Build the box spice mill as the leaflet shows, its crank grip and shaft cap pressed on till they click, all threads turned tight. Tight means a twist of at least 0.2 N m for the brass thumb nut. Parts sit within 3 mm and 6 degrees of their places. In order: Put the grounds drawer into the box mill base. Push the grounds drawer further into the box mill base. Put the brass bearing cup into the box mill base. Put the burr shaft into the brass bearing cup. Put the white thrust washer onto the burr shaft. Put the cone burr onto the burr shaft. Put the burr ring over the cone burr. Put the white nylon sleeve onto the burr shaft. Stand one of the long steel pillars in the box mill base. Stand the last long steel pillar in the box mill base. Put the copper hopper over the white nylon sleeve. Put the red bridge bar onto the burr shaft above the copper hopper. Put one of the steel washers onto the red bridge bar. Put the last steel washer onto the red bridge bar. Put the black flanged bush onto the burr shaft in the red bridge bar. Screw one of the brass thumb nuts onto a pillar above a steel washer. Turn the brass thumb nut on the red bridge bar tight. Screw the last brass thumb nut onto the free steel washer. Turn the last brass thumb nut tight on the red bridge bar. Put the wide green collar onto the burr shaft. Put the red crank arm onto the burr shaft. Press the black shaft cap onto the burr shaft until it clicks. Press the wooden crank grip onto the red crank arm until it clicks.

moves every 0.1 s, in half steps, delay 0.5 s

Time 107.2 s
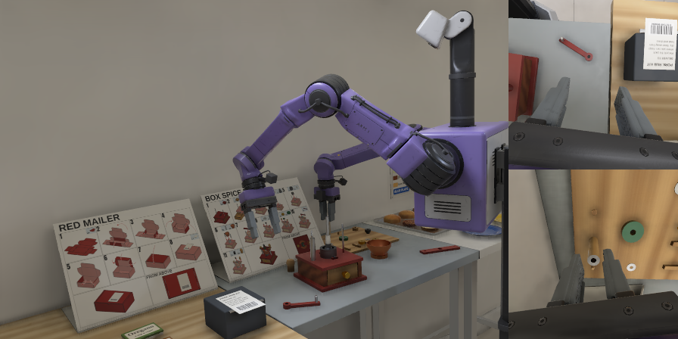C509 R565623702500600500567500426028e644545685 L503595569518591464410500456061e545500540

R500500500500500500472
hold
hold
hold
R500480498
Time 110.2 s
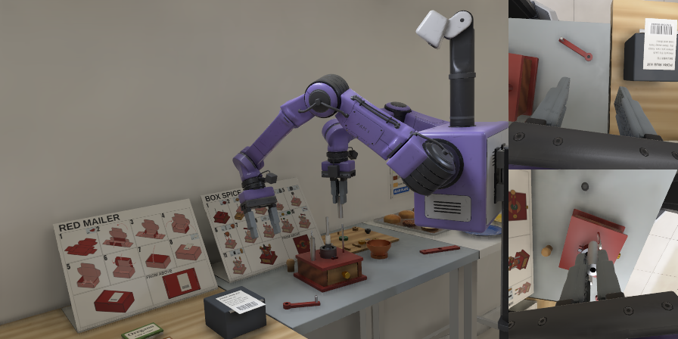C509 R562584610501600500584500446015e625523668 L503595569518591464410500456061e545500540

R500502500
R502506500
R502510502
R502512504
R502512504
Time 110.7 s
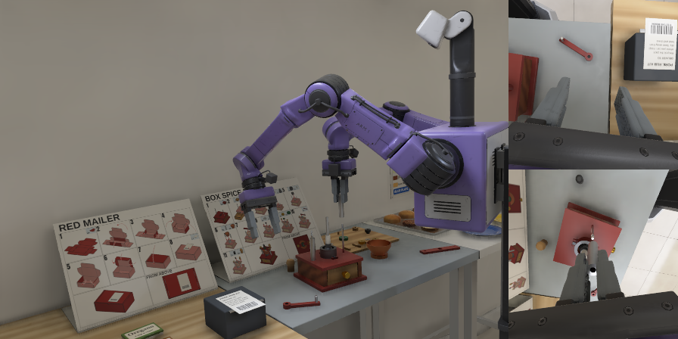C509 R562583607501600500584499446015e622522665 L503595569518591464410500456061e545500540

R504512504
R504510504
R502510502500500502500
R500510502
R500510502
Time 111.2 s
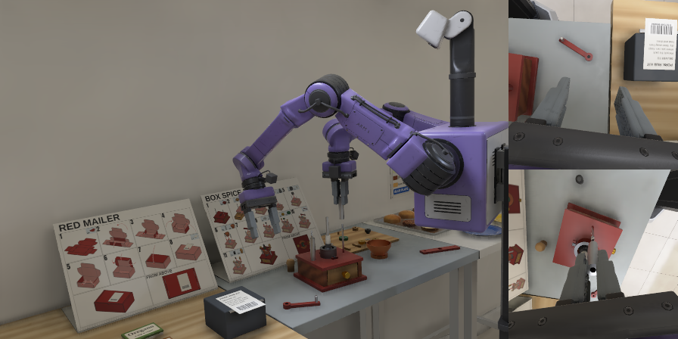C509 R562585607500600500584499446015e622523665 L503595569518591464410500456061e545500540

R500508500
R500506500
R502506498
R502506500
R502506500
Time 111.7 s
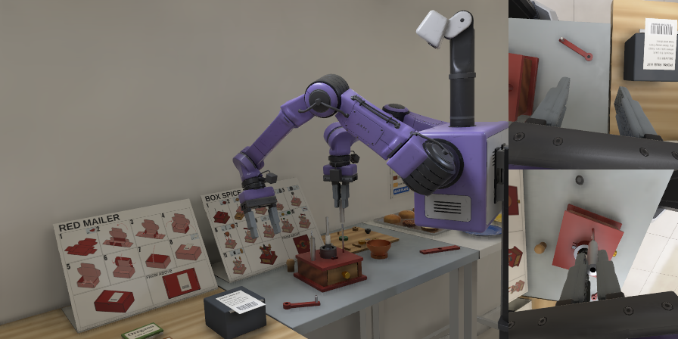C509 R563588608500600500584500446015e623524667 L503595569518591464410500456061e545500540

R500506500
R500508500
R500510500
R500510500
R500510500
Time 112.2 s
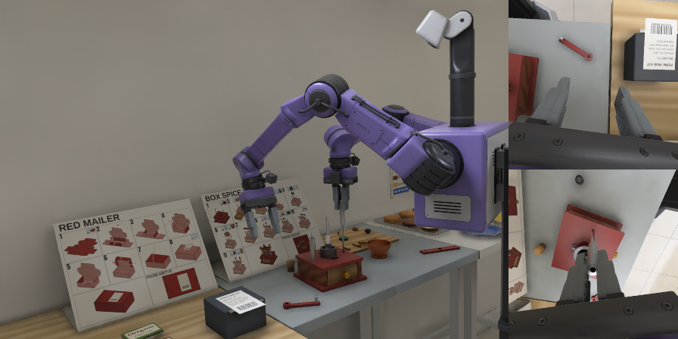C509 R563589608500600500584500446015e623525667 L503595569518591464410500456061e545500540

R500512500
R502512500
R502510500
hold
R500500500
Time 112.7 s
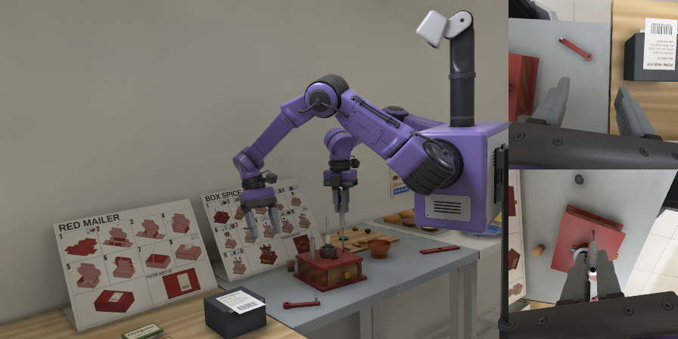C509 R563591608500600500584500446015e622526667 L503595569518591464410500456061e545500540

hold
hold
hold
hold
hold
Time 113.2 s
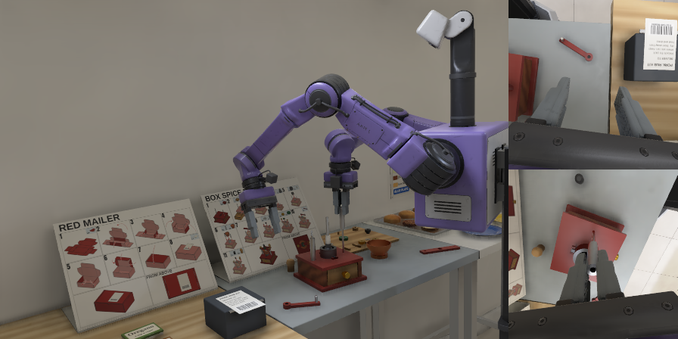C509 R563593608499600500584501446015e622527667 L503595569518591464410500456061e545500540

R502500500
R504502500
hold
R504500500
R502500500
R500500500
R498500500
R496498500
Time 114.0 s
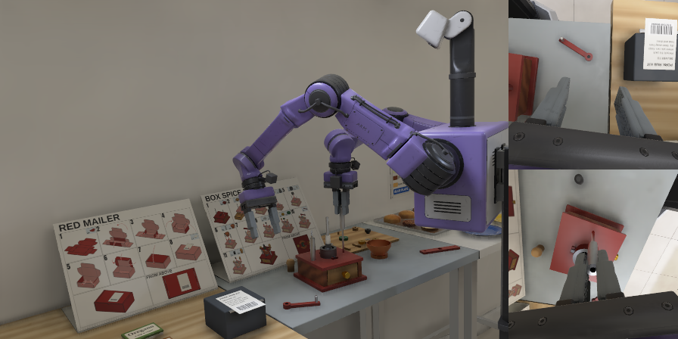C509 R563593608500600500584500446015e622527667 L503595569518591464410500456061e545500540

R496498500
R496500500
R498500500
R500500500
R502500500
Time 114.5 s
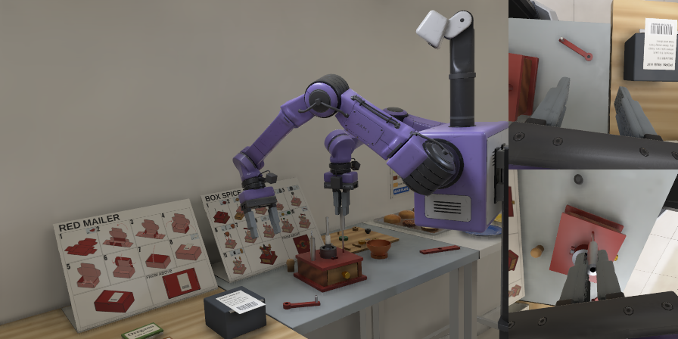C509 R563593608500600500584500446015e622527667 L503595569518591464410500456061e545500540

R504500502
hold
R502500500
hold
hold
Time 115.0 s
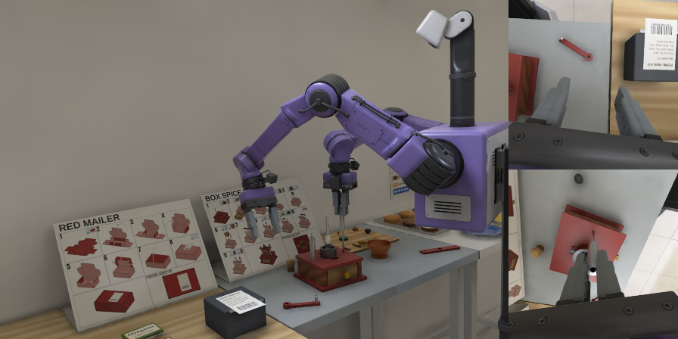C509 R563593608500600500584500446014e622527667 L503595569518591464410500456061e545500540

hold
hold
R500502500
hold
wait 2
R500514500
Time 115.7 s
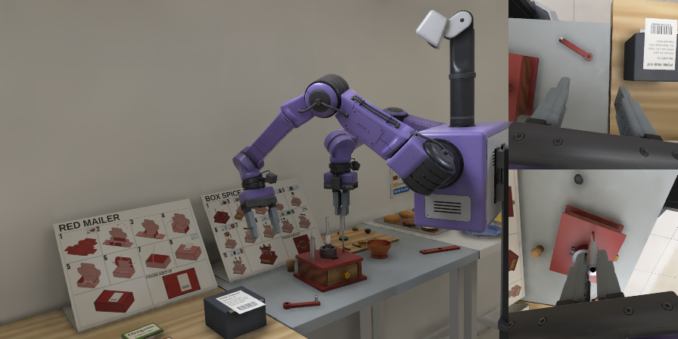C509 R563593608500600500584500446014e622527667 L503595569518591464410500456061e545500540

R500532500
R500550500
R500556500
R502562500
R500560500
R500550500
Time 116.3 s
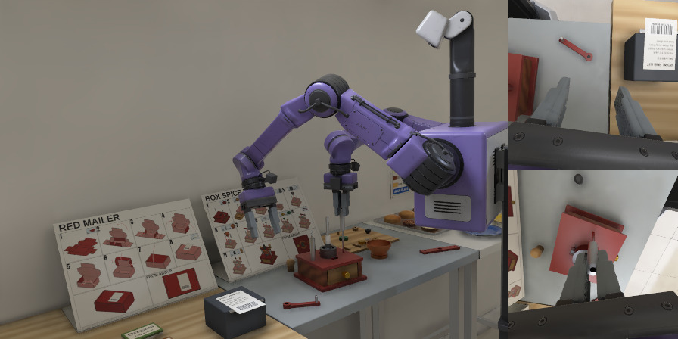C509 R563594608500600500584500446014e622528667 L503595569518591464410500456061e545500540

R500536500
R500520500
hold
hold
R502502500502500500510
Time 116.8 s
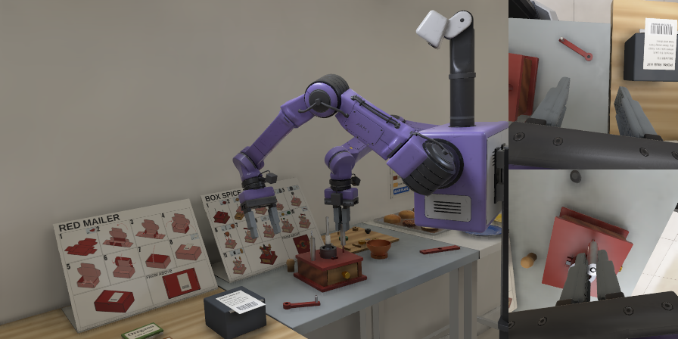C509 R563607608500600500584500446014e620534667 L503595569518591464410500456061e545500540

hold
hold
hold
R500492500
R500460500
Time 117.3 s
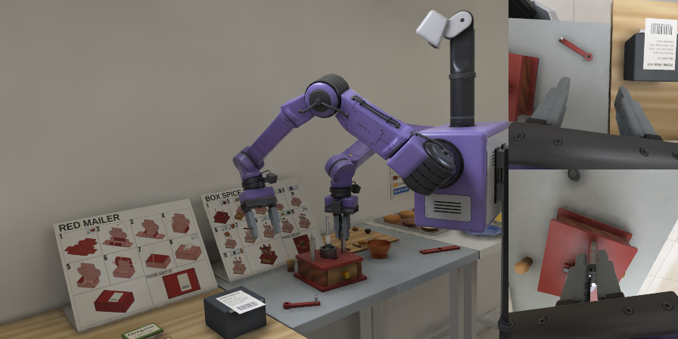C509 R563612608500600500584500446014e619537667 L503595569518591464410500456061e545500540

R504432506
R525450534
R549494563
R557540577
R549558567
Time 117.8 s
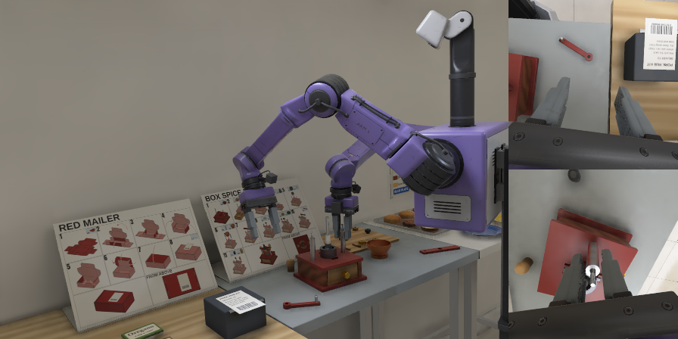C509 R563612608500600500584500446024e619537667 L503595569518591464410500456061e545500540

R531546539
R512520514500500498500
hold
hold
R500500500
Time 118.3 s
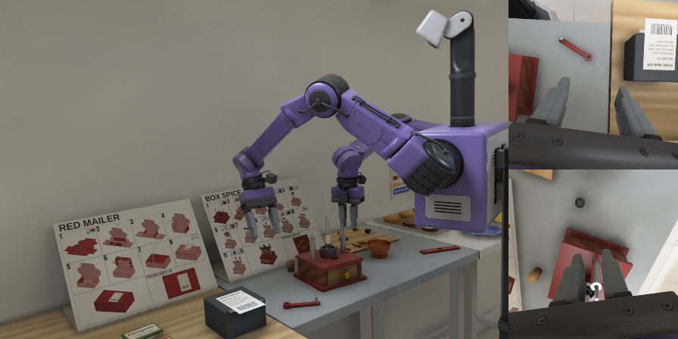C509 R571608619499600500584501447024e628533674 L503595569518591464410500456061e545500540

hold
hold
R500500502
hold
hold
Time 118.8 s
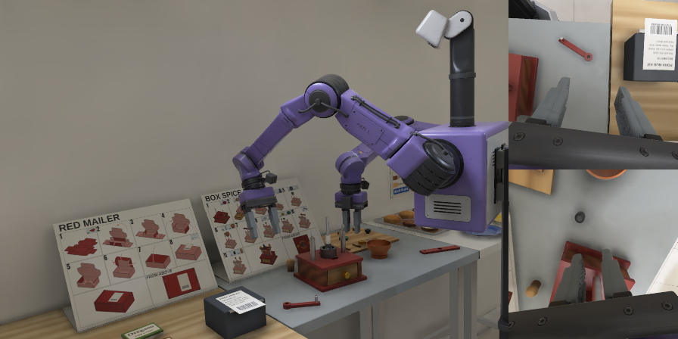C509 R573612622500600500584500447024e632536678 L503595568518591464410500456061e545500540

hold
hold
B496500495
B484500481
R502500500 L502498500 B470501462
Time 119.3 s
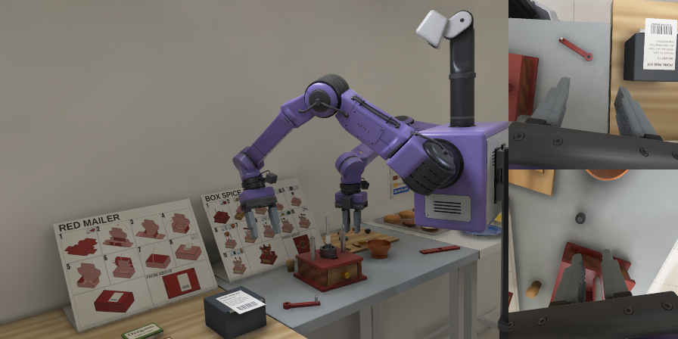C509 R573612622500600500584500446024e633536678 L503595569518591464410500456061e545500540

B462502447
B464502447
B474501462
B488501480
B498501482
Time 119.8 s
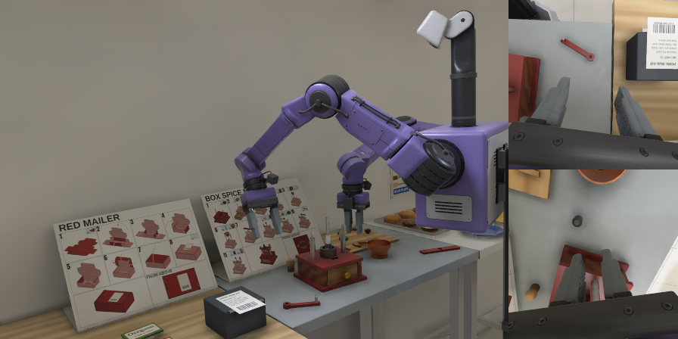C509 R577613622501600500583499444024e636536676 L505596570518591463409501458061e547500540

B501501470
B501501454
B500501447
L514492502 B500501451
B499501465
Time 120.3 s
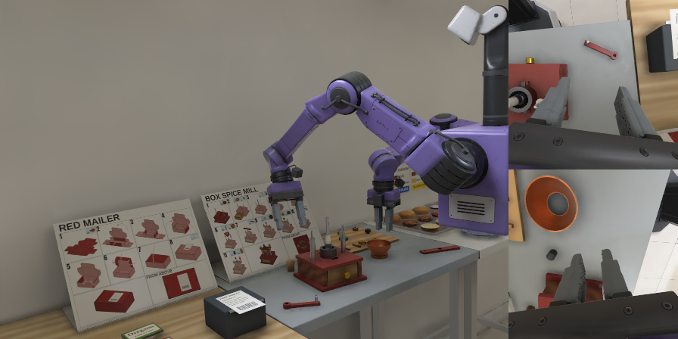C509 R599612622499600500575501434024e665536668 L521594580511592461404500471061e557500545

B500501484
R490500496 L490504492
R494500496 L494502494
hold
hold
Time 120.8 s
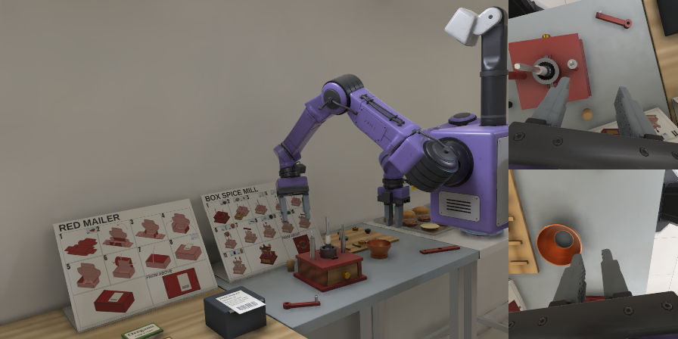C509 R612612632500600500563500422024e683536666 L528594604505591460401500487061e558500561

hold
hold
hold
hold
hold
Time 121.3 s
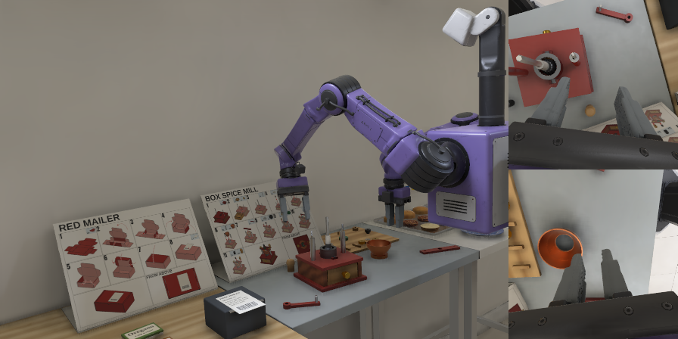C509 R612613632500600500562500422024e686536665 L528595605505591460401500488061e558500564

hold
hold
R520476496 L518510528504512500534 B500500500
R542452491 L539520555506526500500
R562430489 L563528577510544500500
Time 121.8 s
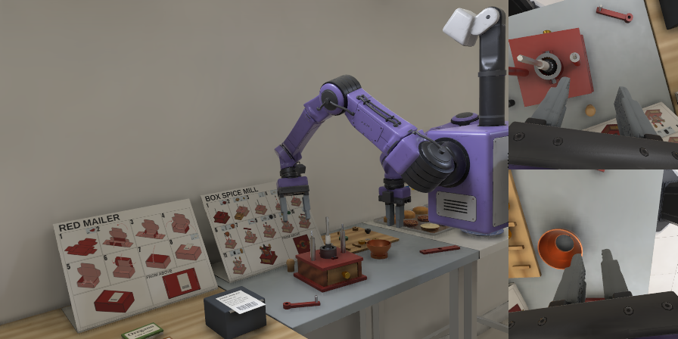C509 R612613632500600500562500422024e686536665 L527595605505591460401500488061e558500564

R574424489 L577530583512554500500
R576418487 L585532576516562498500
R574418485 L585534568518566496500
R566424485 L583532557518568494500
R558434487 L583532551516568492500e508504510
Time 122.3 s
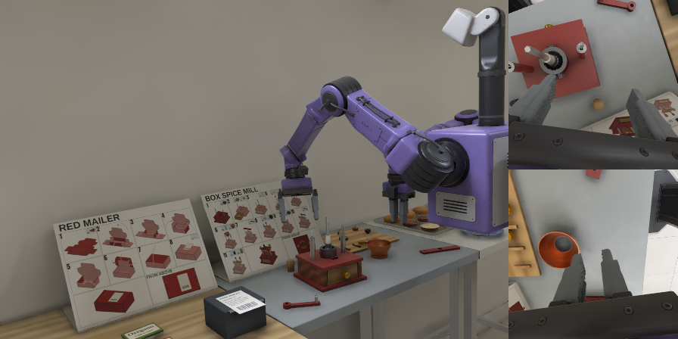C509 R616607631500600500562500422024e689534666 L532597611501592462400501499094e559501566

R540456491 L587530544514568492500e502506508
L589530540514568490500e500508508
L591530536514568488500
L593530534512568486500
L597530530510568484500
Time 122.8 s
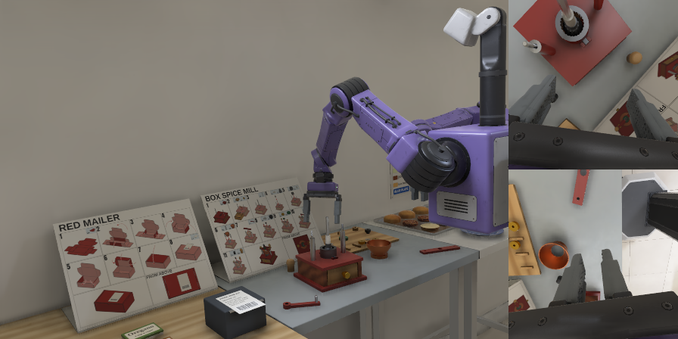C509 R633589628499600500562501422024e707525665 L551605628488596476412501548094e566502573

L603530528508568484500
L609532530506566484500
L613536530504562486500
L601546528502552488500
L580550521502540490500e511552536
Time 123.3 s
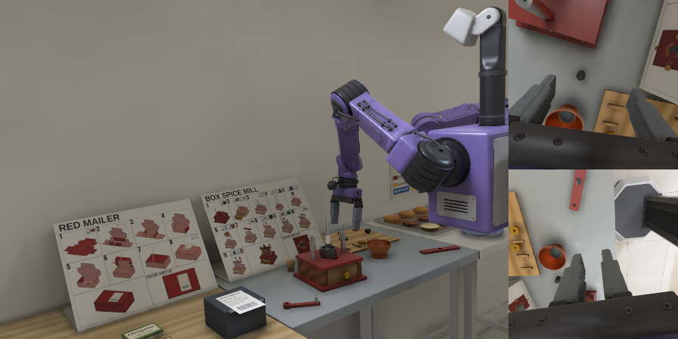C509 R636585628500600500562500422024e712523664 L572612637488599493450500587094e567504576

L548538511502522492500
hold
hold
L500500500500500500500
L500500500
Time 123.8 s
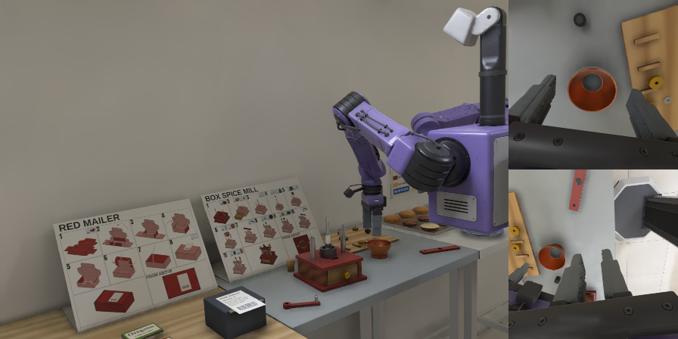C509 R636585628500600500562500422024e712523664 L596621643497600499497501600094e569513583

hold
hold
hold
R498498498 L498500498
L496500498
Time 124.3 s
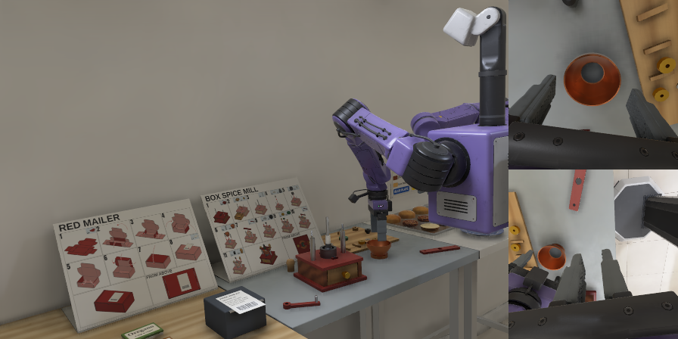C509 R636585628500600500562500422024e712523664 L601624644500600500504500600094e569518586

hold
R500500498
hold
hold
hold
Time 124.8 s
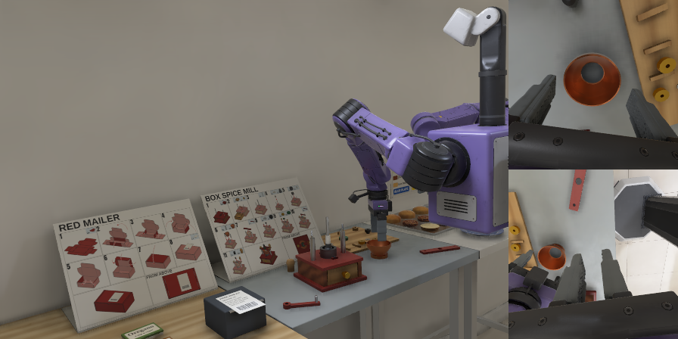C509 R636585628500600500562500422024e712523664 L600624644500600500504500600094e569518586

L502520498
L502540498
L502550498
L500542500
L500524498
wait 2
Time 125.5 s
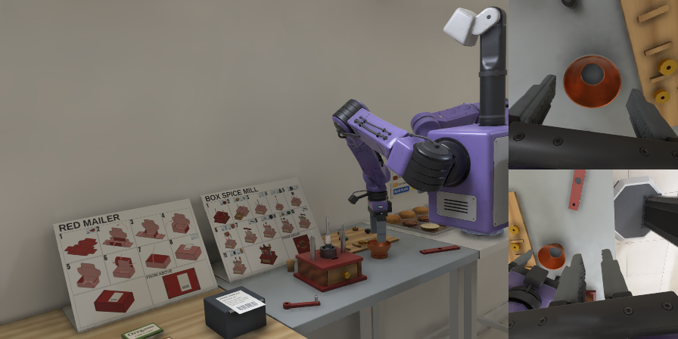C509 R636585627500600500562500422024e711523664 L600626644500600500504500600094e569518586

L500500500
hold
L500500500500500500460
L500500500500500500460
L500500500500500500460
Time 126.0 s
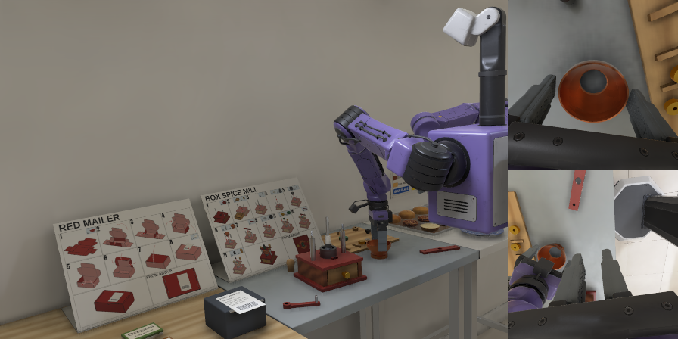C509 R636585627500600500562500422024e711523664 L600633644500600500504500600094e570523588

L500500500500500500490
L498494498500500500490
L492462494500500500490
L484426486
L468400473
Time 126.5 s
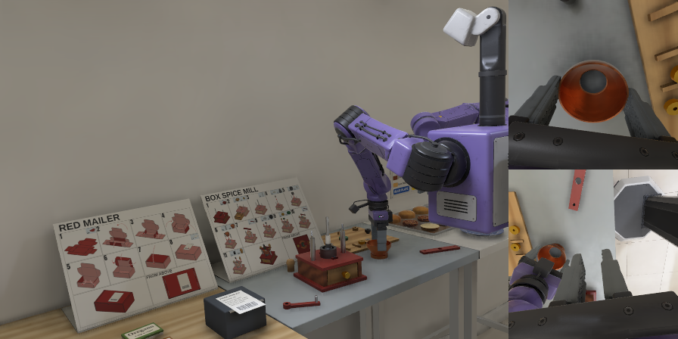C509 R636585627500600500562500422024e711523664 L601633644500600500504500600083e570523589

L453392457e453430429
L443392449
L439394447
L437396447
L435398445
L431404441
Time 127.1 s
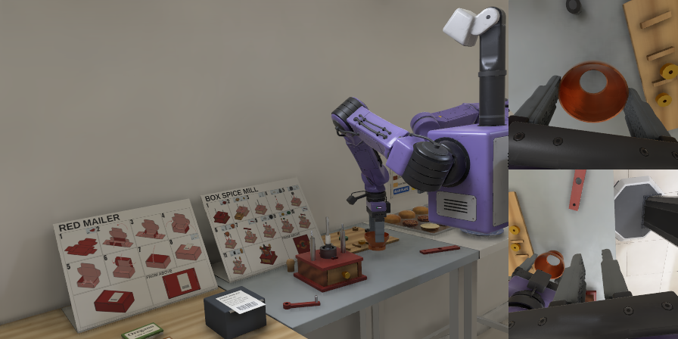C509 R636585628500600500562500422024e711523664 L598623642500600500504500600083e568515583

L427410437
L421420431e462484391
L415430428e462496389
L409444422e462508387
L407460420
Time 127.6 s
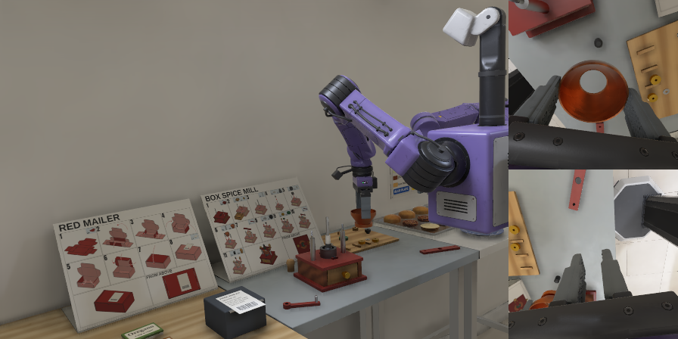C509 R636585628500600500562500422024e711523664 L583598630500600500504500600083e557500562

L413482424
L425500435
L453508459
L478504482
hold
